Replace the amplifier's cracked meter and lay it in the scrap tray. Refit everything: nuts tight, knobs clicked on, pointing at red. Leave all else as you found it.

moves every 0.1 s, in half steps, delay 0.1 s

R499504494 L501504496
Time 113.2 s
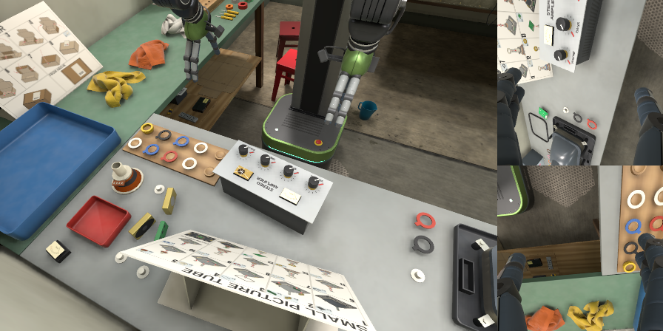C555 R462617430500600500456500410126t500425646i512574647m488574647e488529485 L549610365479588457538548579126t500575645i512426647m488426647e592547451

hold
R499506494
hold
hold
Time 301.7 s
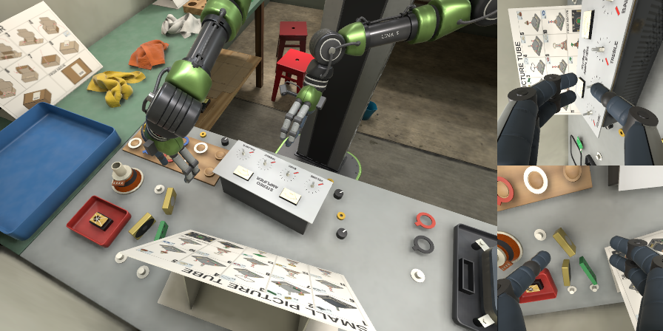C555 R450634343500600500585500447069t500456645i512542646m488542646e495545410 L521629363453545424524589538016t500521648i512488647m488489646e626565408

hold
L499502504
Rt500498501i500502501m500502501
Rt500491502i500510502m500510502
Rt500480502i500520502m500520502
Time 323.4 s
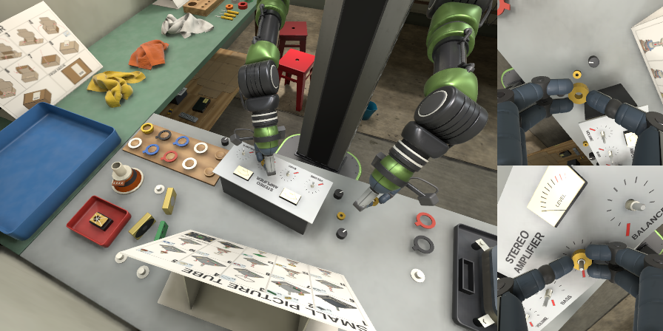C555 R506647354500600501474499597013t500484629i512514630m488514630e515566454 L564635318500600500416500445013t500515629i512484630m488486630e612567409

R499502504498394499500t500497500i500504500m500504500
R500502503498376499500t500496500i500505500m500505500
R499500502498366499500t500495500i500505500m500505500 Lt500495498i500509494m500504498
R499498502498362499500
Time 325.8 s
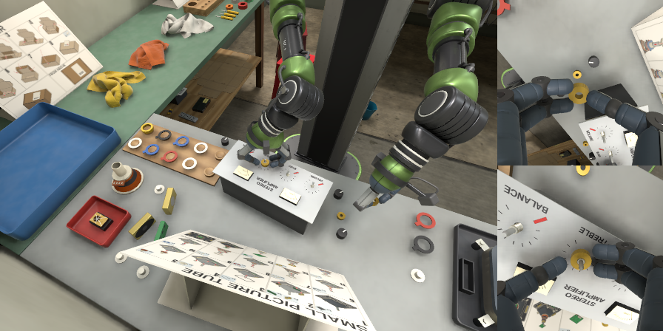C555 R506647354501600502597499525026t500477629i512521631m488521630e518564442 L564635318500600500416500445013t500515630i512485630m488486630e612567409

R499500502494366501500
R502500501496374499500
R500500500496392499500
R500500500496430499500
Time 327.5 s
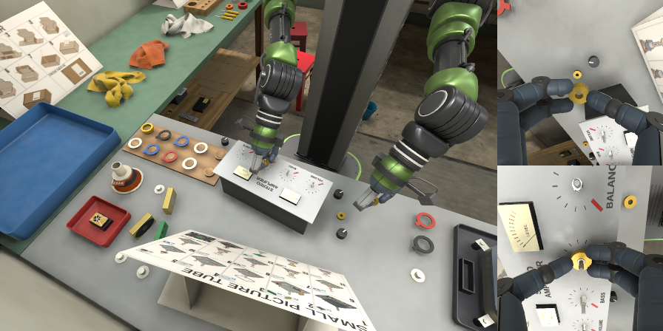C555 R506647354500600500556500583013t500484630i512514631m488514631e517566453 L564635318500600500416500445013t500515630i512485630m488486630e612567409

R498502503500614500500t500505496i500495497m500495497
R498502503500634500500t500506496
R498500503499640502500t500506497i500495498m500494498
R498500503499642502500
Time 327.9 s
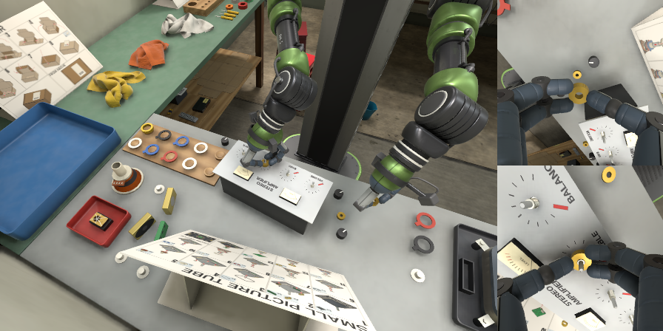C555 R506647354501600500596499527012t500485628i512513630m488514630e518564443 L565635318500600500416500445013t500515630i512485630m488486630e612567409

R498500503502642501500
R499502504503642500500m500494497
R499502504503642500500
R499502504503642500500
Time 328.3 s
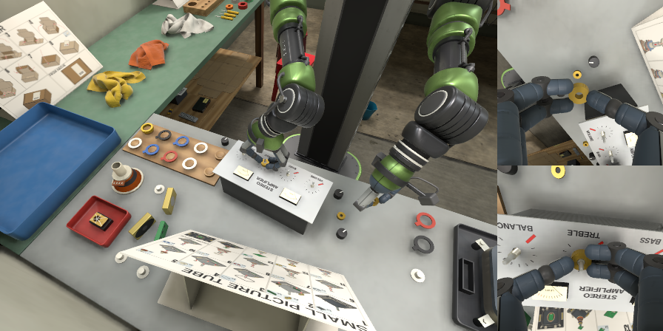C555 R506647355500600499585499447011t500485628i512513631m488514631e518559428 L565635318500600500416500445013t500515630i512485630m488486630e612567409

R499500504501642498500
R499500504501642498500
R499500504501644498500
R499500504501644498500
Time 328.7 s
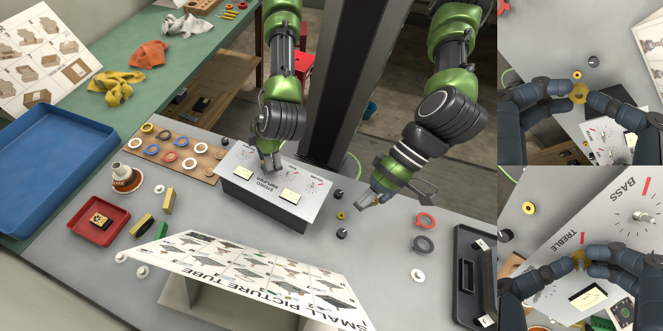C555 R506647355499600499519500402011t500485628i512513631m488514631e514553417 L564635318500600500416500445013t500515630i512485630m488486630e612567409

R500500503500644497500
R500500503500642497500
R500502503500642497500
R500502503500644497500
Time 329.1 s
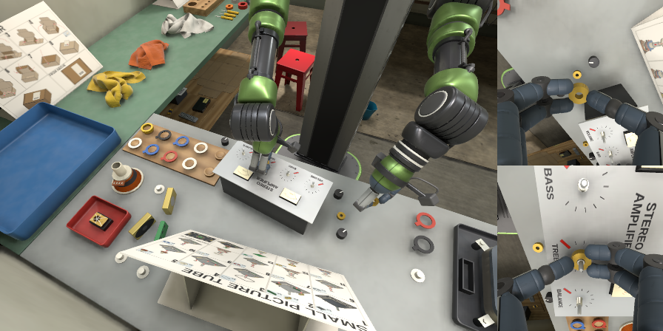C555 R506647355499600500440500420011t500485628i512513631m488514631e509554419 L564635318500600500416500445013t500515630i512485630m488486630e612567409

R500502503497644498500
R500502503497644498500
R499502502497644498500
R499502502497644498500
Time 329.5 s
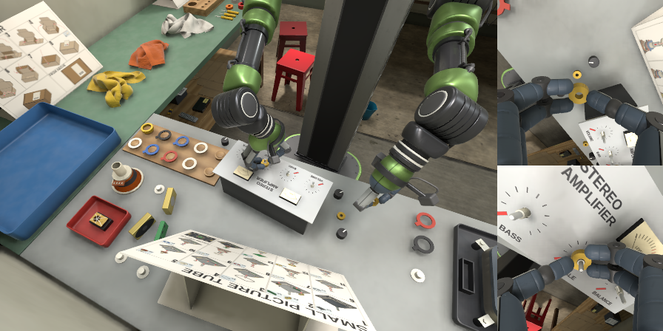C555 R506647354499600501401499490011t500485628i512513631m488514631e509560433 L564635318500600500416500445013t500515630i512485630m488486630e612567409

R499502502497644498500
R499502502497644498500
R499502502496644499500
R499502502496636499500
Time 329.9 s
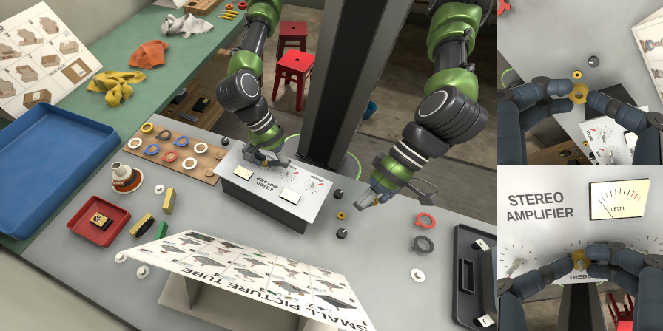C555 R506647354500600502426498567011t500485628i512513631m488513631e513565447 L564635318500600500416500445013t500515630i512485630m488486630e612567409

R499502502497626500500
R499500502496598499500
R499500502494560501500
hold
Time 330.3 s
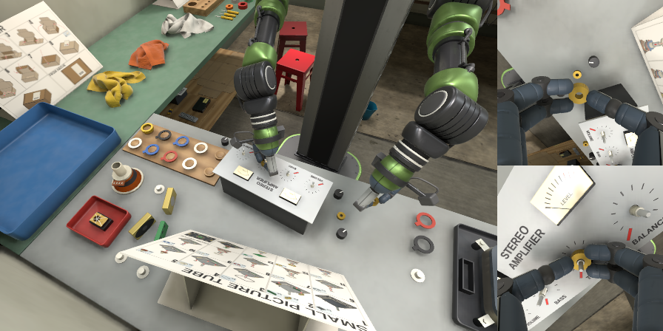C555 R506647354500600501478499597011t500485628i512513631m488513631e515566454 L564635318500600500416500445013t500515630i512485630m488486630e612567409

hold
hold
hold
Rt500505498i500495497m500494496
Rt500503499i500496498m500495498
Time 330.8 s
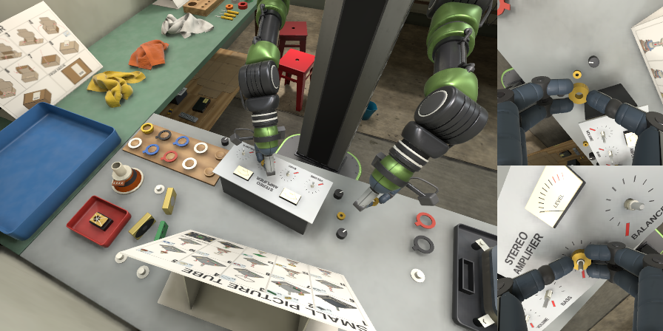C555 R506647354500600500481500598012t500485628i512513631m488514631e516566455 L564635318500600500416500445013t500515630i512485630m488486630e612567409

R499502502500498500500t500501499i500499499m500498499
R499502502500490500500t500499500i500501500m500501500
R499502502500460500500t500498500i500502500m500502500
R500502503500424500500t500497500i500504500m500504500
R500502503500394500500t500496500i500505500m500505500 Li500508495
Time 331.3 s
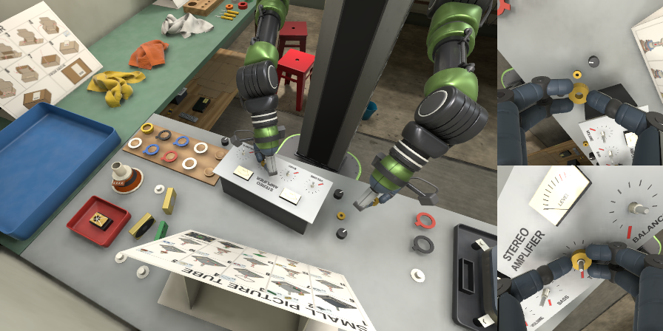C555 R506647354499600501463499593016t500482629i512515631m488516631e515566453 L564635318500600500416500445013t500515630i512485630m488486630e612567409

R500500503498376499500t500494500i500506500m500506500
R499500502498366499500t500495501m500504500
R499500502500362497500t500498501
R500500503501362498500t500500501
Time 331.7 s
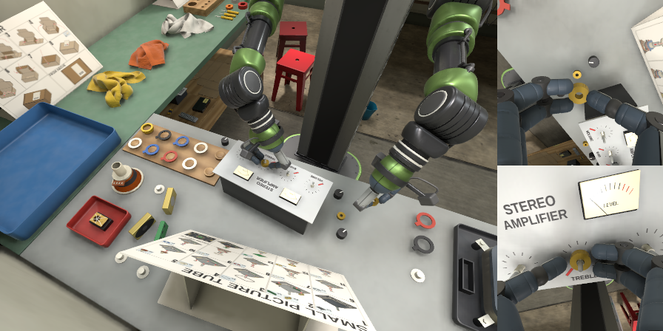C555 R506647354499600499409499542027t500477629i512521631m488521631e511564443 L564635318500600500416500445013t500515630i512485630m488486630e612567409

R501500506501362498500
R501500506501362498500
R501500506503362500500
R499500504502362501500
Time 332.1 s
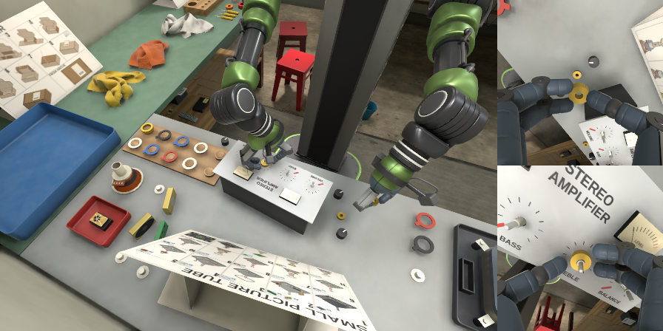C555 R506647354500600499407500464026t500478629i512521631m488521631e508558428 L564635318500600500416500445013t500515630i512485630m488486630e612567409

R498500506502362501500
R498500506502364501500t500500501
R500500507502364501500
R501500506502364501500
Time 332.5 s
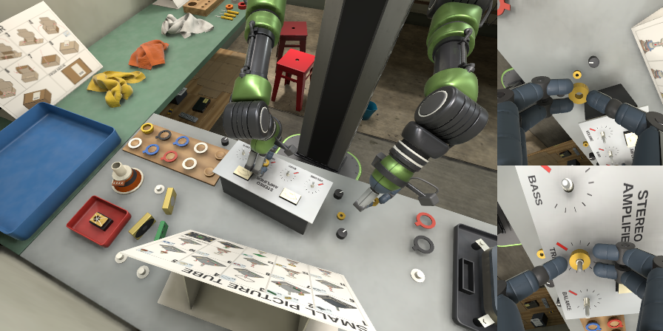C555 R506647354500600499461499408026t500478629i512521631m488521631e510553417 L564635318500600500416500445013t500515630i512485630m488486630e612567409

R501500506500362500500
R498500503500362500500
R498500503500362500500
R498502503499362502500
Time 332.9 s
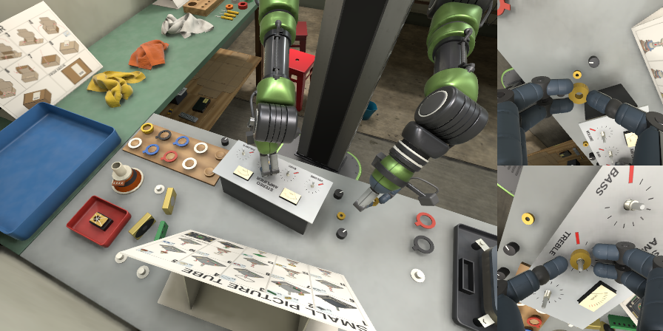C555 R506647354501600500540499408026t500478630i512521631m488521631e515554419 L564635318500600500416500445013t500515630i512485630m488486630e612567409

R499502504499362502500
R499502504499362502500t500499500
R499502502499362502500
R499502502497362500500
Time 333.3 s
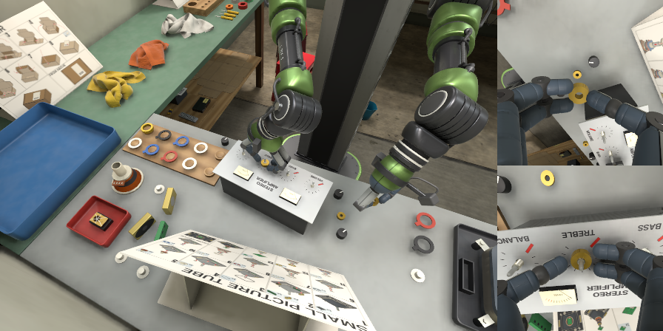C555 R505647355501600501594500465026t500478630i512521631m488521631e519560431 L564635318500600500416500445013t500515630i512485630m488486630e612567409

R499500502497362500500
R500500503497362500500
R500502503497362500500
R500502500496366499500
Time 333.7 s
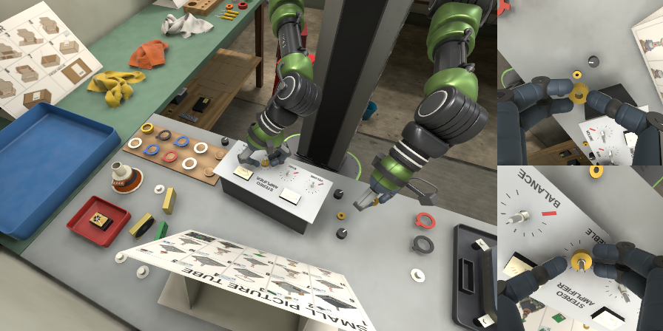C555 R505647354500600502590499544026t500478630i512521631m488521631e518564445 L564635318500600500416500445013t500515630i512485630m488486630e612567409

R502502501496374499500
R500500500496392499500
R499500502496430499500
hold
